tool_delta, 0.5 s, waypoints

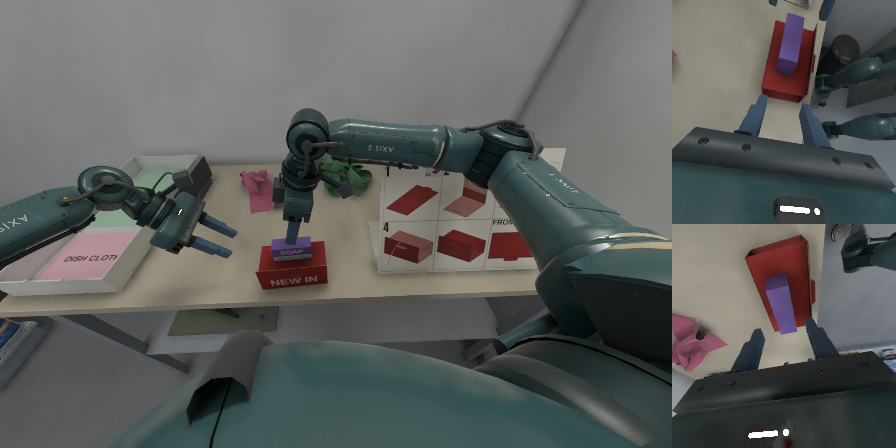R -96 351 333, -26 96 -2, 11 1 -99, 58. L -236 377 312, 66 74 8, 11 0 -99, 46. Base. Head -20 46. Camera 508, 0 72 70, 100 0 0

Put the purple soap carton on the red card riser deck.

R498500493500500500500 L500500500500500500500 B500500500
